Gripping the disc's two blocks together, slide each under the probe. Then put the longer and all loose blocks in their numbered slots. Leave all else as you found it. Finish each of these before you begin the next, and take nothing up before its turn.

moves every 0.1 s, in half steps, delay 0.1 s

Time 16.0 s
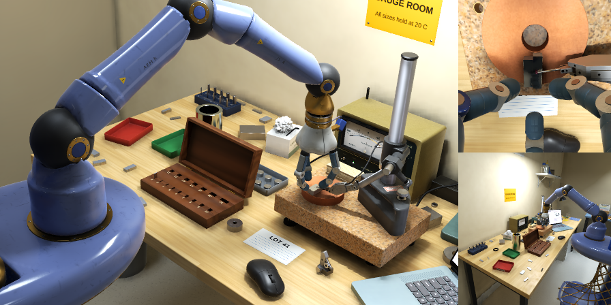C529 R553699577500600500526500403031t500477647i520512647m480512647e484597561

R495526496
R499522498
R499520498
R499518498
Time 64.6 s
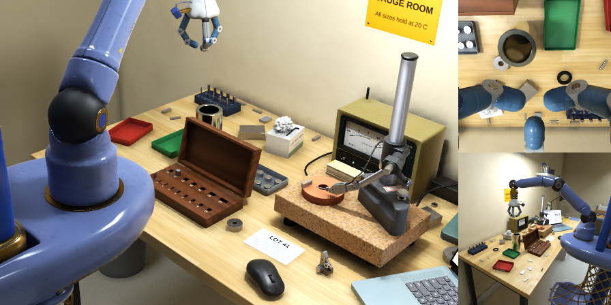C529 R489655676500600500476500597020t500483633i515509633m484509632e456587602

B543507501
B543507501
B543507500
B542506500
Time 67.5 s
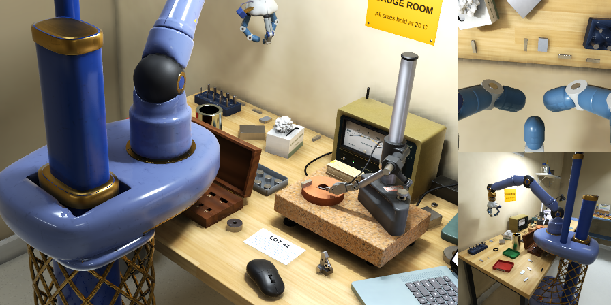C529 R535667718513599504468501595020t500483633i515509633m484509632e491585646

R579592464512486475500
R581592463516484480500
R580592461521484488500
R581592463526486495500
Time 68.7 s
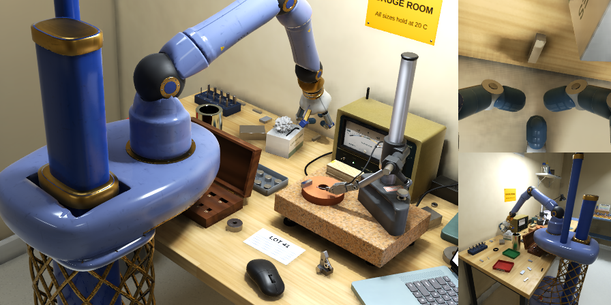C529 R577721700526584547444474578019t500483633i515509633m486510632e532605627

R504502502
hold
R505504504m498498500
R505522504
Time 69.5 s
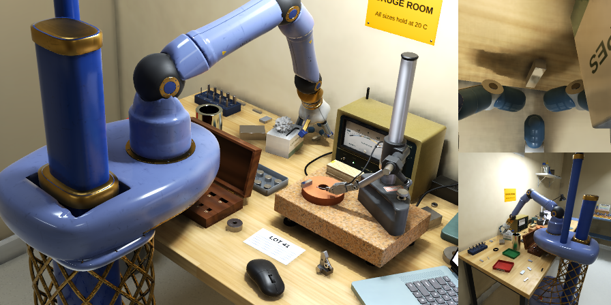C529 R577728700525584548444473578019t500483633i515509633m485508633e535611629

R506530506m498500500
R506520506
Rm497500500
Rt500499500i501500500
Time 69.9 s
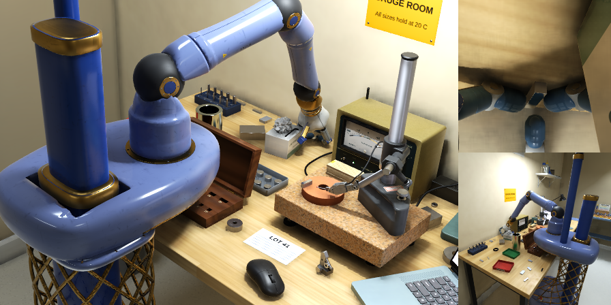C529 R577733700526584548444473578018t500483632i515509633m486509632e536615630

hold
Rt500502500i498498500m501498500
R505504504494502506500t500504500i496497500m503497500
R505500504493502507500
R504498502t500504501i496497500m504497501
R504498502495500503500t500499500i499500499m499500500
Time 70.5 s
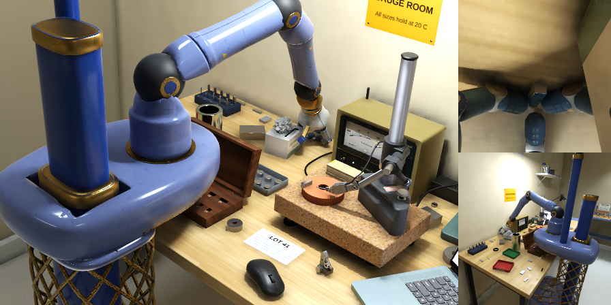C529 R577733700525585547444473579011t500486632i512507633m489507632e535614630

Rt500501498i497498497m501499498
Rt500502497i496497496m502498497
hold
Rt500503499i497497498m501499500
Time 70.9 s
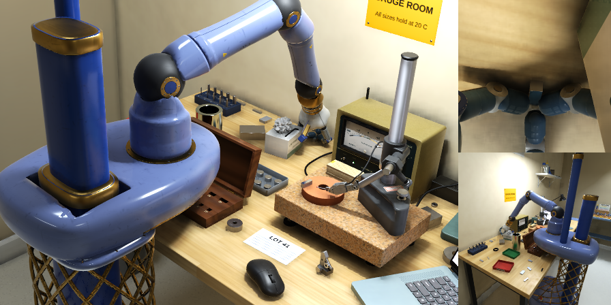C529 R577732700524586545444474579008t500486632i510507632m492505630e535614630

R504496502
R504492502i498496498m499500501
R504484502t500504498i498495498
R502480503
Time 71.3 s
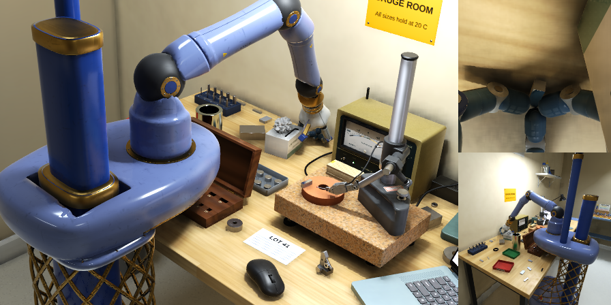C529 R577732700524586545444474579005t500487632i509507631m494504630e535614630

R502486503
hold
R504496502
hold
R504494502t500504497i498494497m497501502
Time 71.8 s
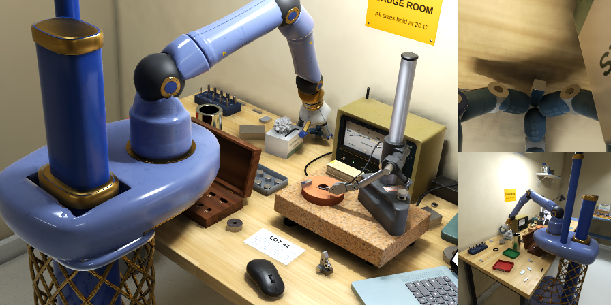C529 R577729700524586545444474579005t500487632i509507632m494504630e534612630

R504478502
R503456501499502503500
R504436492501506504500
R503424483502510506500
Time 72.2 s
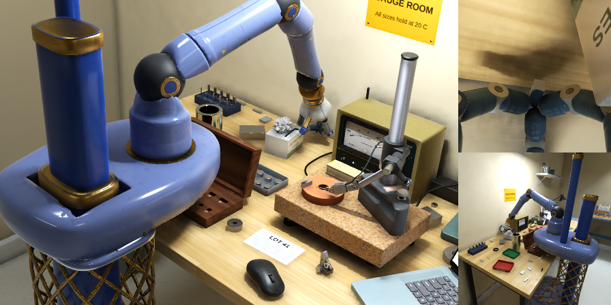C529 R577725700524586545445474579006t500487632i509507632m494504631e534609629

R502408474504512507500i498494498m501499499
R503394469506514508500
R504386466505516511500
R503386465505516511500
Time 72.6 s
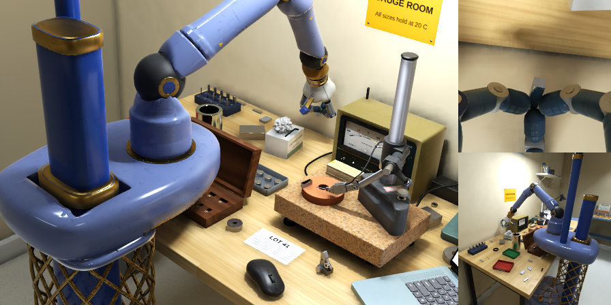C529 R578706695524586545453469583006t500487632i510507632m493504631e530594620

R503388457505520511500
R502394448502524511500
R501410432501534509500
R500434413497544507500
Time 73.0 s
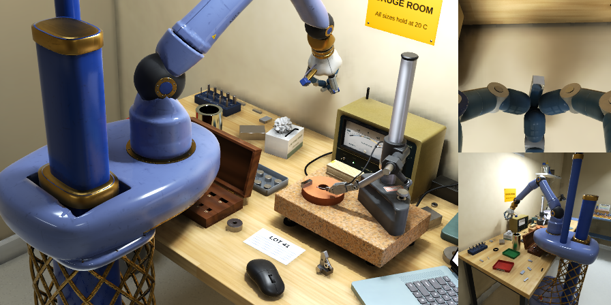C529 R578683686525586545468464588006t500487632i510507633m493504630e521579609

R500468399492550503500
R500496392489552498500
R500510399486548490500
R500514413486540486500
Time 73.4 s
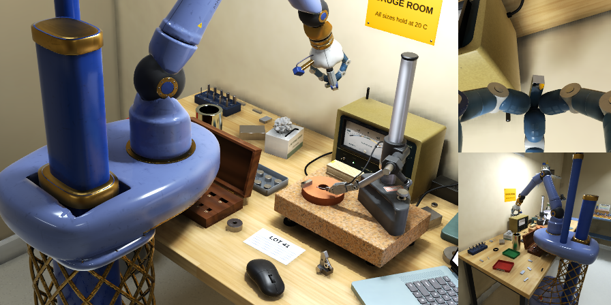C529 R578675665537588531501467594006t500487632i510507633m493504630e506569607

R501510437487528487500
R502506456491520489500
R502502477
R500500493496504498500
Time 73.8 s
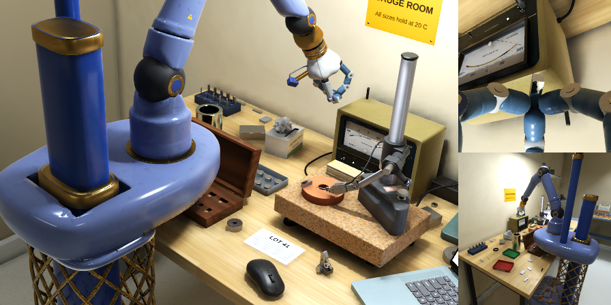C529 R579677650550586515519473594006t500487632i510507633m493504630e496567616

Rt500503499i497495497
Rt500502499i498496497m499501500
hold
Ri497496497 B495500500
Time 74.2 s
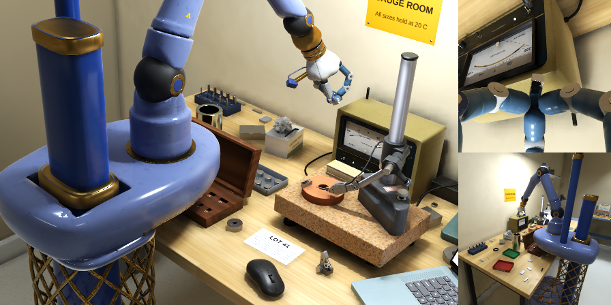C529 R579677649551585513521474594006t500487633i510507633m493504630e495567617

B486500500
B475500500
B465500500
B457500499
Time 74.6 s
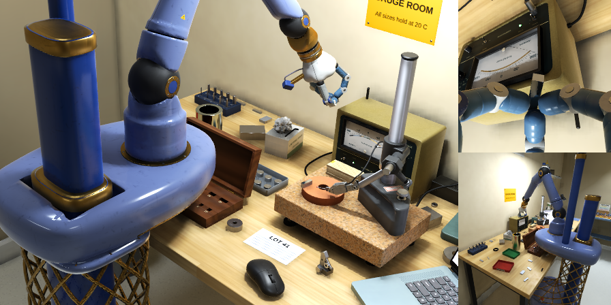C529 R575678645551585512521474594007t500487633i510507633m493505630e490567613

B449500499
B442501500
R499498498 B437501500
B434500499
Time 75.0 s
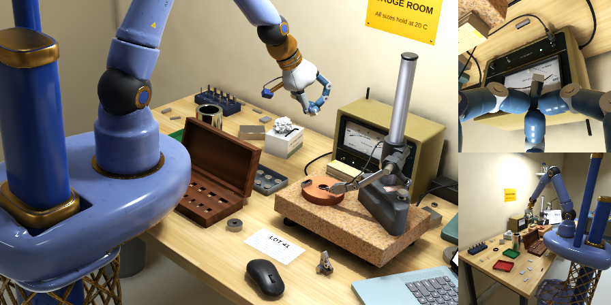C529 R559678629551585512521474594007t500487633i510507633m493505630e475567598

B432500499
B432500500
B433500500
B438500500
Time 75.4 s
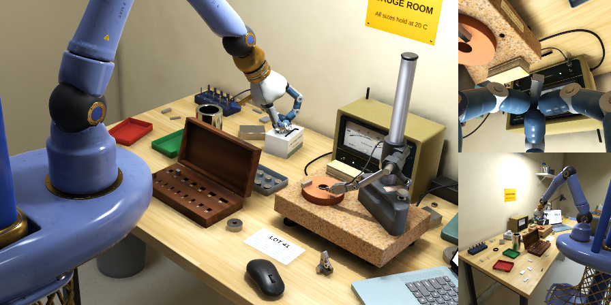C529 R539678609551585512521474594007t500487633i510507633m493505630e454567578

B442501499
B448501499
B455500500
B465500500
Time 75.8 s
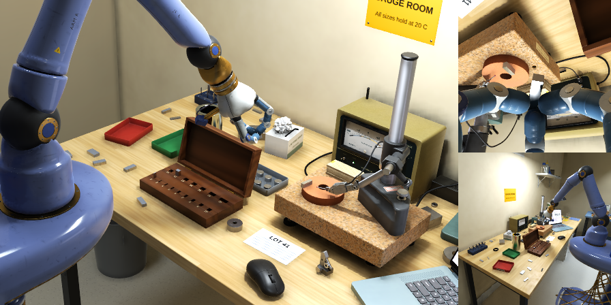C529 R520677591551585512521474594007t500487633i510507633m493505630e436567560

B474500500
B485500500
hold
hold
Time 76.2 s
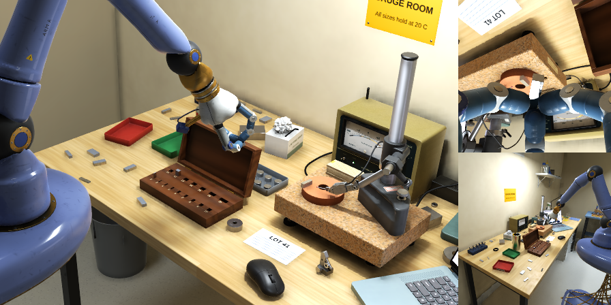C529 R512677583551585512521474594007t500487633i510507632m493505630e428567552

hold
Rt500503498i498496498
hold
hold
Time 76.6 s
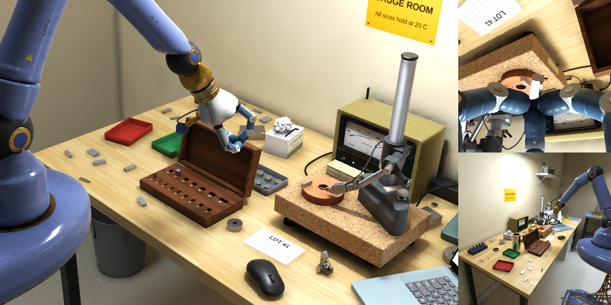C529 R512677583551585512521474594007t500487633i510507633m493505630e428567552

R501520490
R499544477
R500568467
R501584458
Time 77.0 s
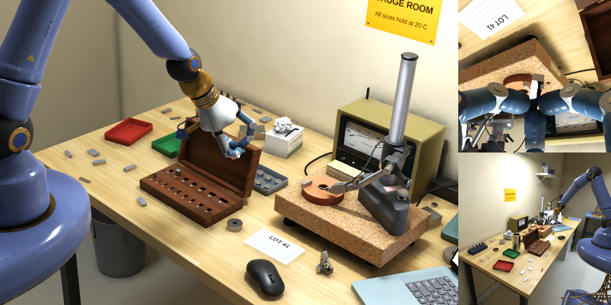C529 R512682581551585512521474594007t500487633i510507633m492505630e430568554

R501596451
R499602448502498499500
R498604446
R498598451t500504498i497496497m501499500
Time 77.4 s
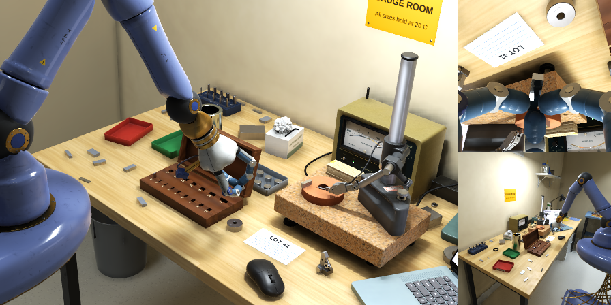C529 R512703571551585513521474594007t500487633i510507633m492505630e442578560

R498588461i497495497
R497576471t500504497m501499499
R498566482
R499556491
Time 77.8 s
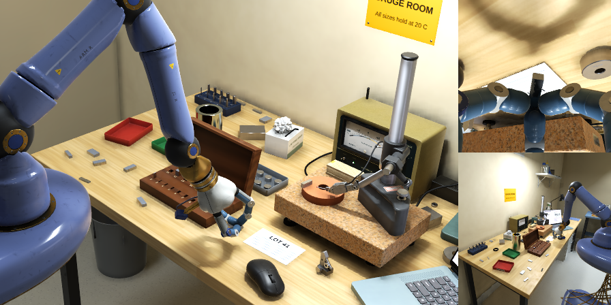C529 R512722562551585513520474594006t500487633i510507633m493504630e455593565

R499538498i496495497
R498526501t500503498i497495497m500500501
R498518501m499500501
R500514500i498496498m499501501
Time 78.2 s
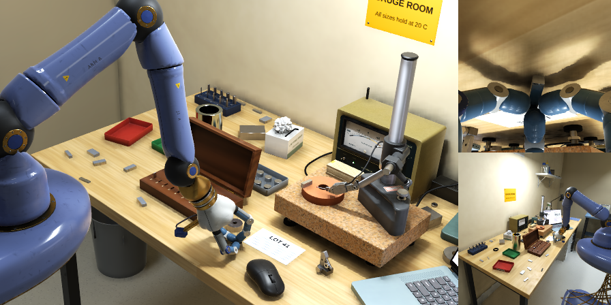C529 R512731561551585513520474594006t500487632i510507633m494504630e459601568

hold
R500504500i499496498
Rt500502499
hold
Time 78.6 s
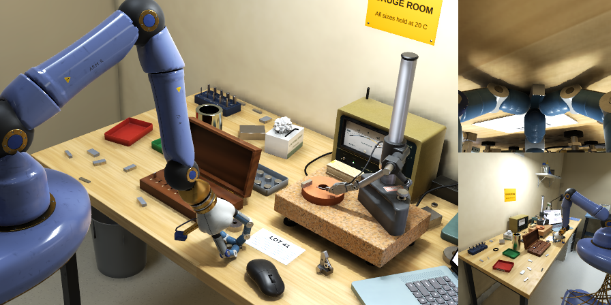C529 R512733561551585513520474594006t500487632i510507633m493504631e460603569

hold
Rt500501500i500499500
Rt500499500i501500500
Rt500498500i501501500m499501500
Rt500497500i502501500m498501500
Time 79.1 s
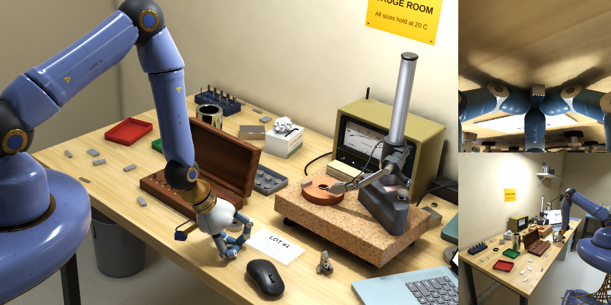C529 R512733561551585513520474594007t500487632i510508633m493505631e460603569

Rt500496500i503501500m497502500
Rt500495501i504502500m496502500
Rt500495501i504502500
Rt500495501i504502500
Rt500495502i503501501
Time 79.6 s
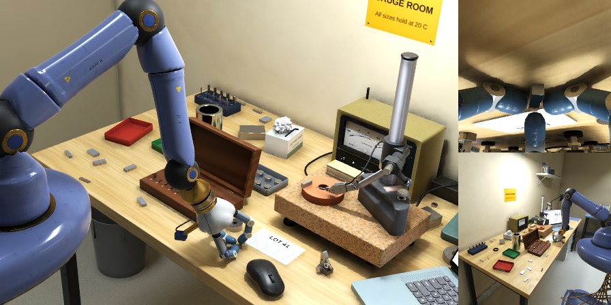C529 R512733561551585513520474594014t500484631i513510632m489507631e460603569

hold
Rt500496502
Rt500496502
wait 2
R501488497507506503500
R501474497514514507500t500496503i501500501
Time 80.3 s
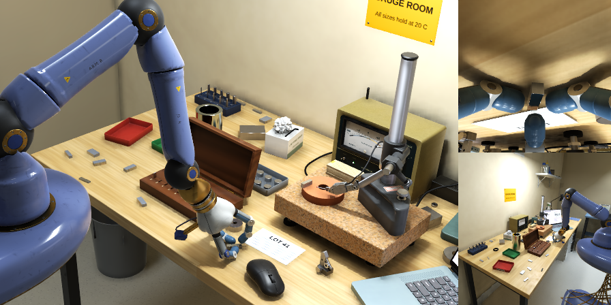C529 R512733561551585513520474594018t500482631i515511632m488507631e460603569

R502472496529532514500t500501500i500499500m498501500
R501478497540548524500t500503499m498501501
R501484497544556531500m498501502
R502486499547562534500t500502500m498501502
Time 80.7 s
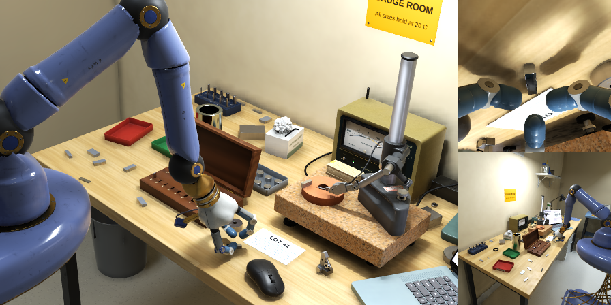C529 R512728561545587518544461581020t500480633i516510633m487508631e463595555

R503486498547564538500t500501500i500499500
R502486496545566539500
R505484497542566542500
R502486499539566544500
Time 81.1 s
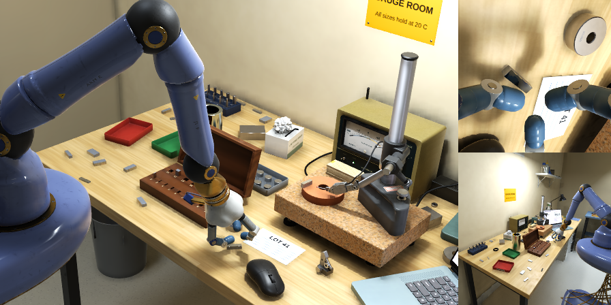C529 R512726561533590528584458536020t500482633i516509633m485509633e469593527

R503486498533568546500
R502486499527570544500
R500488500520572544500
R500488500514572543500
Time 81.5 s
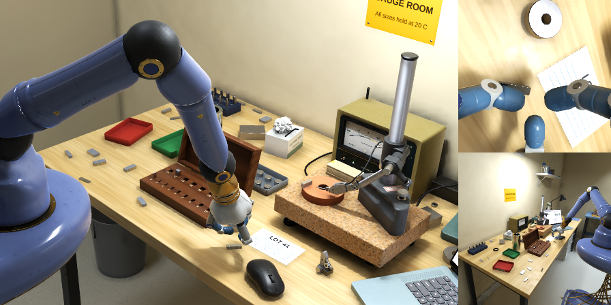C529 R512723561520591536597486480020t500482633i516509633m485509633e470596508

R498488501508572541500
R498488501499572539500
R499486503493574536500
R499486503489576531500
